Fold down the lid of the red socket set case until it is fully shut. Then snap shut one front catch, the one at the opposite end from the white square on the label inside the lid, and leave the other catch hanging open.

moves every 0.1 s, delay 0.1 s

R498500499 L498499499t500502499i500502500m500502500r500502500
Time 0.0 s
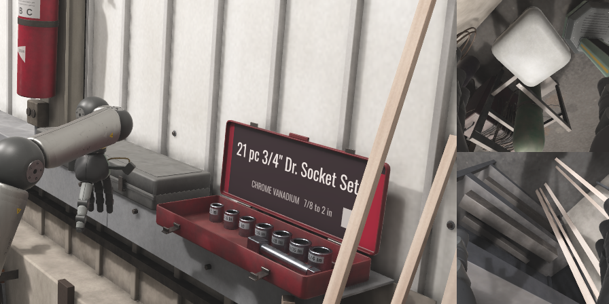C512 R445652419499600501512500599126t500425645i523574647m500574647r477574647e377587384 L437627639500600499488499401126t500576645i523426647m500426647r477426647e414581565

Lt500512493i500503500m500503500r500503500
Lt500517490i500515505m500515505r500515505
R499499499 Lt500516489i500515504m500515504r500515504
Li500516504m500516504r500516504
Lt500505496i500516503m500516503r500516503
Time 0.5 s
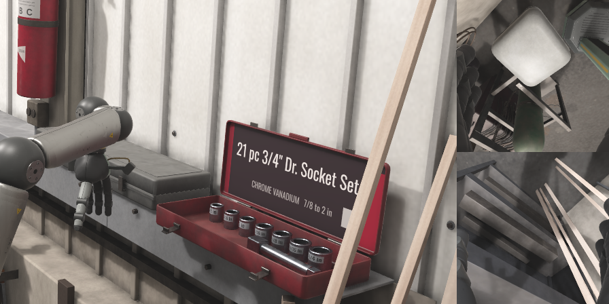C512 R445652419499600501512500599126t500425645i523574647m500574647r477574647e377587384 L436627639500600499488499401126t500592635i523442651m500442651r477442651e414581565

Li500516502m500516502r500516502
Li500516501m500516501r500516501
Li500516500m500516500r500516500
Li500516499m500516499r500516499
Li500515499m500515499r500515499
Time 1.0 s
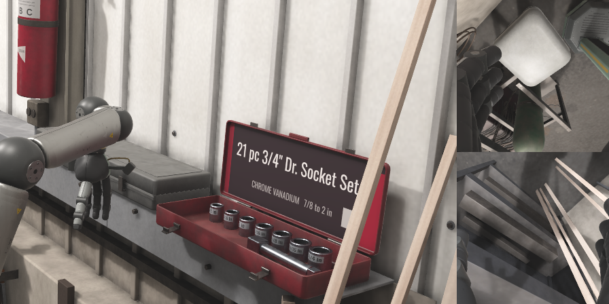C512 R445652419499600501512500599126t500425645i523574647m500574647r477574647e377587384 L437627639500600499488499401113t500594633i523463653m500463653r477463653e414581565

Li500515498m500515498r500515498
Li500515497m500515497r500515497
Li500511497m500511497r500511497
Lt500500501i500508497m500508497r500508497
Li500505497m500505497r500505497
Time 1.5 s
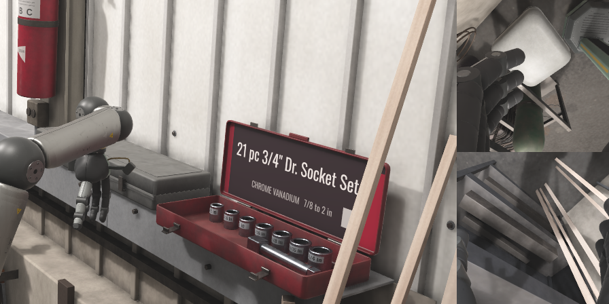C512 R445652419499600501512500599126t500425645i523574647m500574647r477574647e377587384 L437627639500600499488499401092t500594633i523484649m500484649r477484649e414581565

L497498498t500502499
Lt500504497i500502499m500502499r500502499
hold
hold
L499497498501511501500t500501499
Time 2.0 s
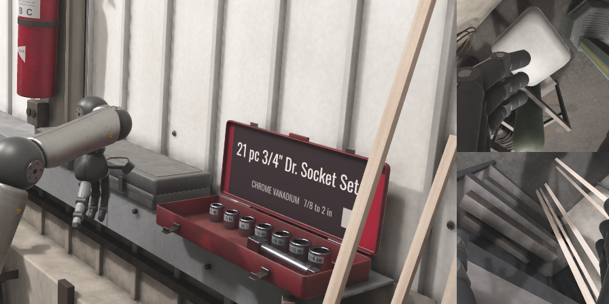C512 R445652419499600501512500599126t500425645i523574647m500574647r477574647e377587384 L436627639500600499488499401092t500598631i523489647m500489647r477489647e414580565

L499494497502524503500
L499490495502535505500
L499489493502542507500t500501500
L501488493501545508500
L502488494500546508500
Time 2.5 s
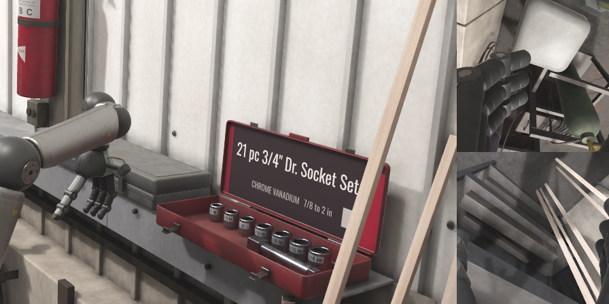C512 R445652419499600500512500599126t500425645i523574647m500574647r477574647e377587384 L436623637492600504436498423092t500598631i523489647m500489647r477489647e414579558

L503488495500547509500t500499500
L503489495500546509500t500499500
L504488495499546510500t500501500
L505488496499547510500t500501500
L507488496499547511500
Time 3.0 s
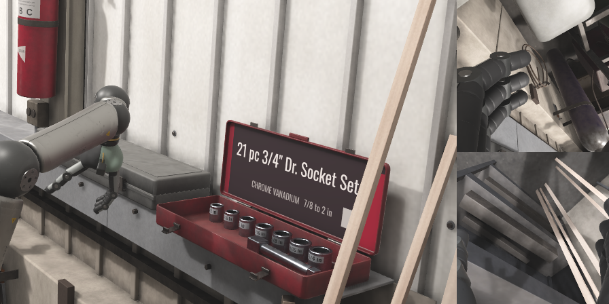C512 R445652419499600500512500599126t500425645i523574647m500574647r477574647e377587384 L439616635482597515402480510092t500599630i523489647m500489647r477489647e416579546

L507488496499546512500
L509488496498546513500t500499501
L510489497498546513500
L512488498499547513500
L512488498499546514500
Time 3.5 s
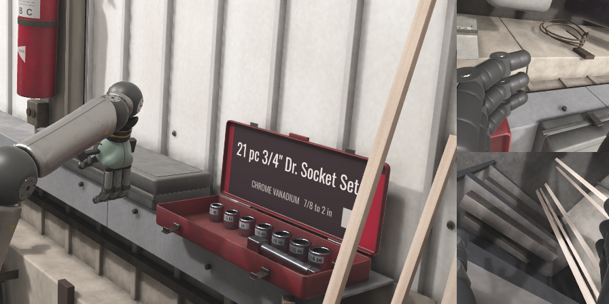C512 R445652419499600501512500599126t500425645i523574647m500574647r477574647e377587384 L445610634479593530452463580092t500598631i523489647m500489647r477489647e417579538

L513488498500545515500
L515488498500545515500
L518487498501545516500
L519487498502545516500
L521486498503545517500
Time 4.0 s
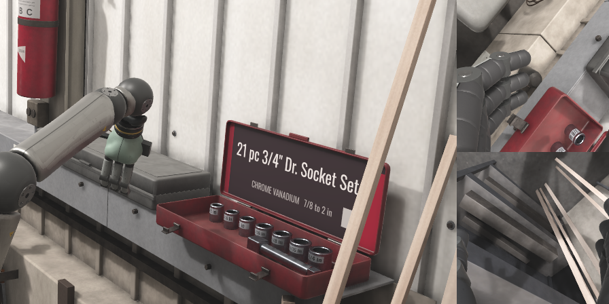C512 R445652419499600501512500599126t500425645i523574647m500574647r477574647e377587384 L455604633485587547539462584091t500598631i523489647m500489647r477489647e418580532

L522485498504545517500
L524486497506544517500
L525485497507544518500t500501499
L527484496509543518500
L528483496510542518500e510504498
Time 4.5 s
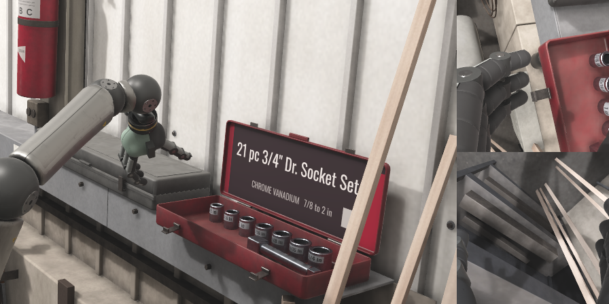C512 R445652419499600501512500599126t500425645i523574647m500574647r477574647e377587384 L469596632503579562596481520092t500598631i523489647m500489647r477489647e421582528

L531483496512543518500
L532482496514542518500
L534481495517542518500
L534480494519540517500
L536479493522539517500
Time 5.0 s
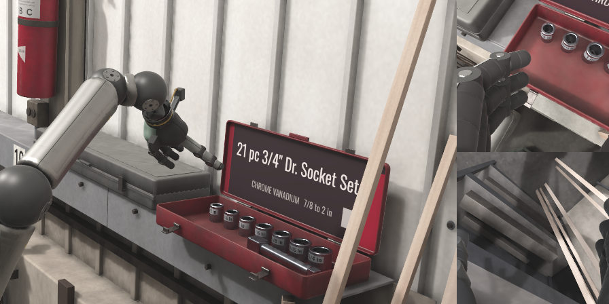C512 R445652419499600501512500599126t500425645i523574647m500574647r477574647e377587384 L489586629530566569581521445092t500599630i523489647m500489647r477489647e427585527

L536479494524538517500
L537478494527537517500
L536478495529534516500
L536478494532532515500e513508499
L536478494534530515500e513509500
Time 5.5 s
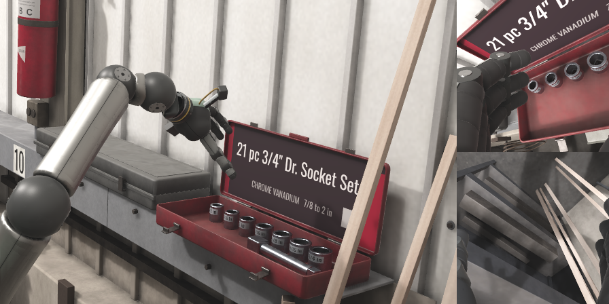C512 R445652419499600501512500599126t500425645i523574647m500574647r477574647e377587383 L508575626556547568527567431092t500599630i523489647m500489647r477489647e433588527

L533479494535526514500e516510500
L530481494535522513500e517511500
L524485495530517511500
L516489496522511507500
L507493498512506503500
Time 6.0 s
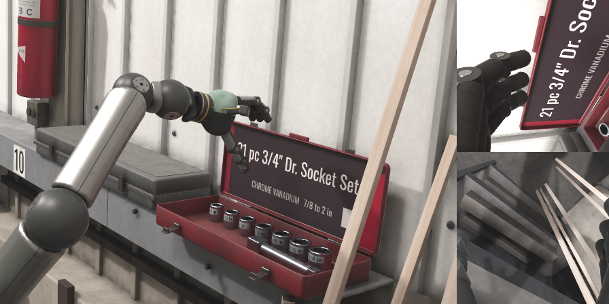C512 R445652419499600501512500599126t500425645i523574647m500574647r477574647e377587384 L527565622576524561484597482092t500599630i523489647m500489647r477489647e442593528

L501497500504502501500
L497499501501500500500
hold
hold
hold
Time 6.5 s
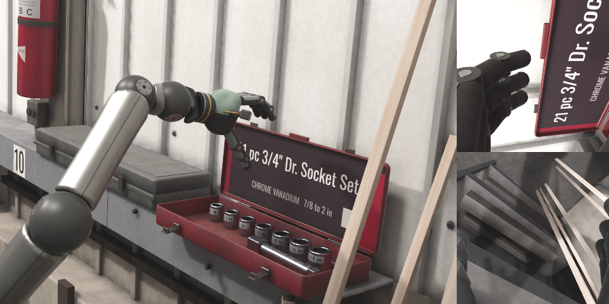C512 R445652419499600501512500599126t500425645i523574647m500574647r477574647e377587384 L527564622577522560482598487092t500599630i523489647m500489647r477489647e442594528

hold
L499500501
hold
hold
hold
L507501509
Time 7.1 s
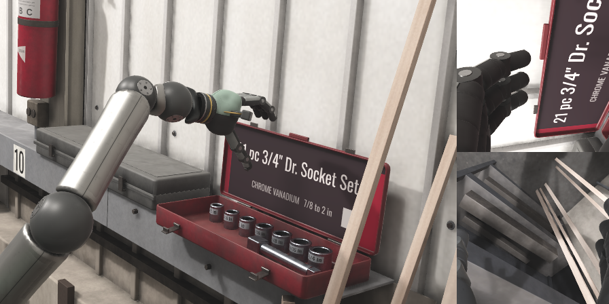C512 R445652419499600501512500599126t500425645i523574647m500574647r477574647e377587384 L527565623577522560482597486092t500599630i523489647m500489647r477489647e442594528

L518504518
L527509525
L532512529500499500500
L533512530
L531511527
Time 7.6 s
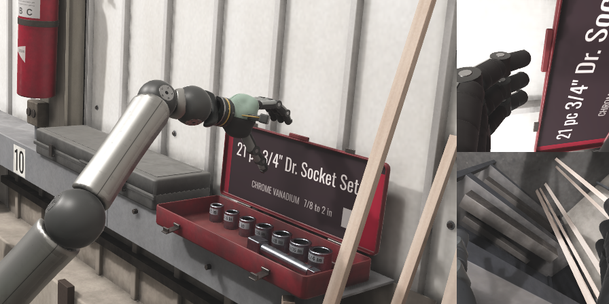C512 R445652419499600501512499599126t500425645i523574647m500574647r477574647e377587384 L540569634576523561482597486092t500599630i523489647m500489647r477489647e448597544

L523512521
L514516513
L504517504
R498500498 L497516497e507505483
L490510490e503501477
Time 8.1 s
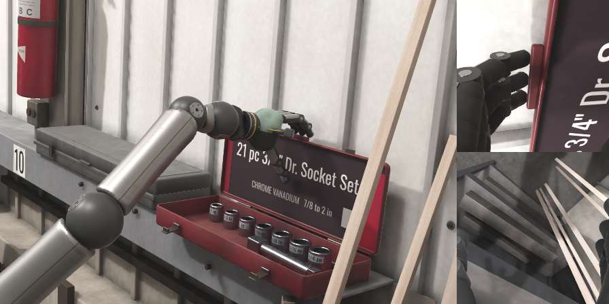C512 R445652419499600500512500599126t500425645i523574647m500574647r477574647e377587384 L550577643576523561482597486092t500599630i523489647m500489647r477489647e452601550

L483504485499500501500e500499476
L477500482497501503500e495494482
L474500481495502505500i500502499m500502499r500502499
L473501481496503506500i500503499m500503499r500503499
L474502482496503505500i500504498m500504498r500504498
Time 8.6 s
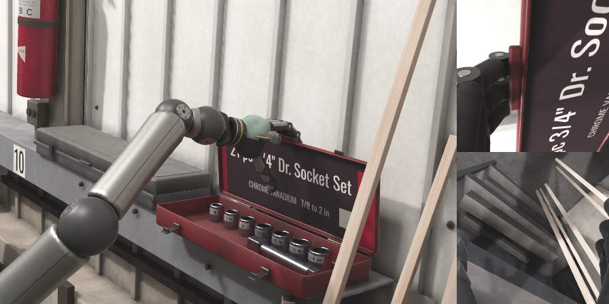C512 R445652419499600501512500599126t500425645i523574647m500574647r477574647e377587383 L540580634576529558477596482093t500599630i523488647m500488647r477488647e449598538

L477502483497503504500m500504498r500501499
L479503484497504504500m500501500r500499500
L480506485497505504500i500501500m500498501
L479507486497505504500i500499501
L478509487498505504500i500498502r500499501
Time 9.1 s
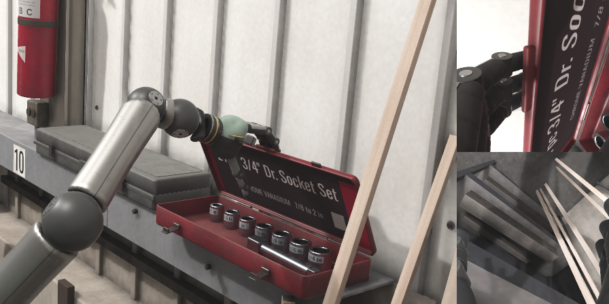C512 R445652419499600501512500599126t500425645i523574647m500574647r477574647e377587384 L529583625577538551468593479091t500599630i523491646m500490646r477489646e444595532

L479510487498506505500i500498501
L483515485497509505500e488491498
L488520485497511506500e483488500
L497523485498512505500e483488503
L502523485498513505500t500498502e488491506
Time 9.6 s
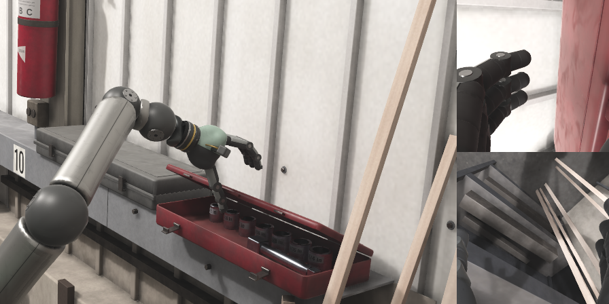C512 R445652419499600501512500599126t500425645i523574647m500574647r477574647e377587384 L521591618580546538458589480093t500600630i523489647m500489646r477488647e439591530

L500521486498512505500t500496504e490492506
L495518488499509504500t500493506e489493502
L493515490499505502500t500492506e493497496
L493514493t500496503e499501492
L495514497t500501499
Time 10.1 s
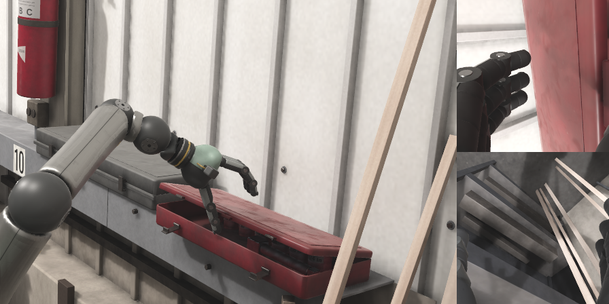C512 R445652419499600501512500599126t500425645i523574647m500574647r477574647e377587384 L520602610582553522449585487088t500595634i523489647m500489646r477488647e433587529

L496514499t500507495
L495514499t500508493
L492514499500500501500t500507494
L484515499t500502499
L476515500499499502500t500497502e491497493
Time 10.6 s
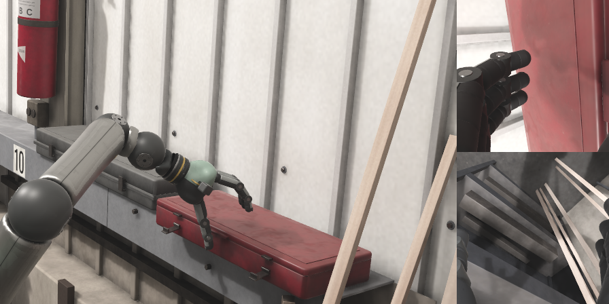C512 R446652419499600501512500599126t500425645i523574647m500574647r477574647e377587384 L517611608582553522448585487095t500602627i523489647m500489646r477488647e434589525

L471514504499497504500t500495504e485493494
L468512508499495505500t500497503e489495495
L471509511498493504500t500500501
L479505511498493504500
L489503508t500499501
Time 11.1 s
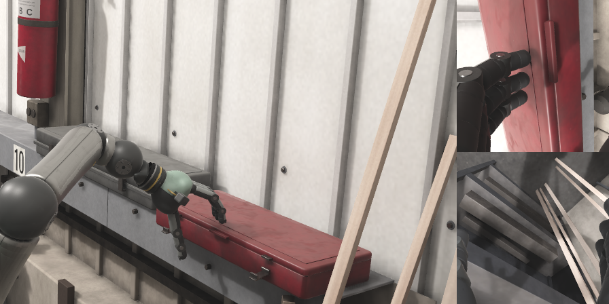C512 R445652419499600501512500599126t500425645i523574647m500574647r477574647e377587384 L503617611577558526445581481092t500599630i523489647m500489646r477488647e430587522

L497501503500499501500t500499501
hold
hold
hold
hold
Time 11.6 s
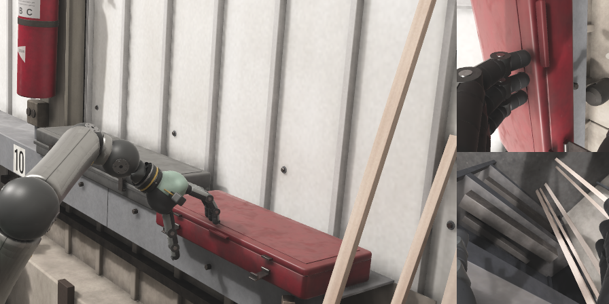C512 R446652419499600501512500599126t500425645i523574647m500574647r477574647e377587384 L501618613575560528444580479091t500598631i523489647m500489646r477488647e430587522

L498498500
hold
L498499501
hold
hold
L498499500
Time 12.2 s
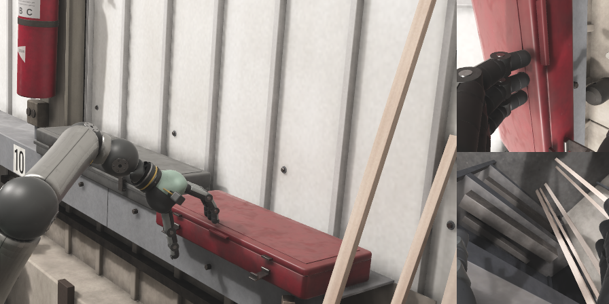C512 R445652419499600501512500599126t500425645i523574647m500574647r477574647e377587384 L501617613575560528444580479091t500598631i523489647m500489646r477488647e430587522

L496501503500498500500t500478512i500470500m500469501r500470500
L494505508500495500500t500455514i500468501m500468501r500469501
L491508513500492500500t500463511i500465499m500465499r500465499
L489510516499491501500t500477504i500475499m500475499r500475499
L488510518499491501500t500496500i500481499m500481499r500481499
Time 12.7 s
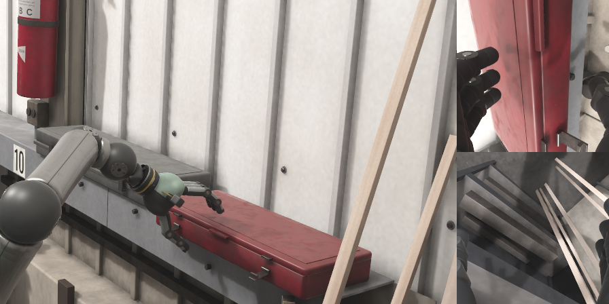C512 R445652419499600501512500599126t500425645i523574647m500574647r477574647e377587384 L498620618572560535446580474090t500563645i523455648m500455647r477455648e431588521

L486509520500492501500t500504500i500486499m500486499r500486499
L485507521500494500500e502499507
L485505520500497500500t500504500
L484503520500498500500t500502500
L484503521t500501500
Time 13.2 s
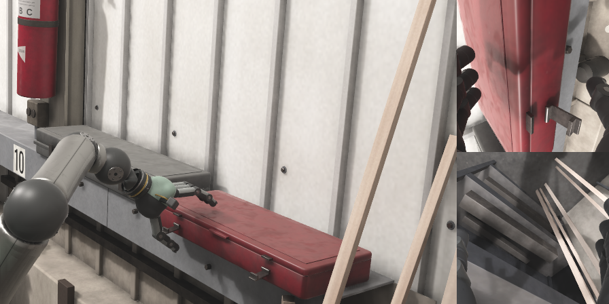C512 R445652419499600501512500599126t500425645i523574647m500574647r477574647e377587384 L491624628567561542448579468109t500564645i523438647m500438647r477438647e433588524

L486502519
L488500516
L491499511
L495499504
Lt500499500
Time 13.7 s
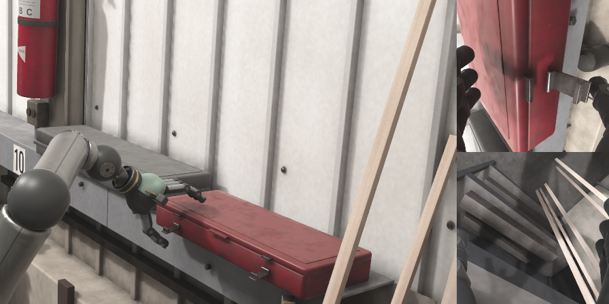C512 R445652419499600501512500599126t500425645i523574647m500574647r477574647e377587384 L485625637567561542448579467110t500565645i523438647m500438646r477438647e432586532

hold
hold
hold
hold
L499500501
hold
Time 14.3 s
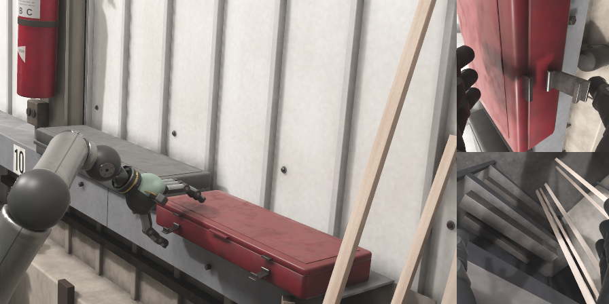C512 R445652419499600501512500599126t500425645i523574647m500574647r477574647e377587384 L486625636567561542448579467109t500564645i523438647m500438646r477438647e432586532

hold
hold
L499492497499500501500t500496500i500503500m500504500r500503500
L500486496498499503500t500493500i500507500m500507500r500507500
L500486498495497507500t500490500i500510500m500510500r500510500
L500490500492495511500t500498500i500511500m500511500r500511500
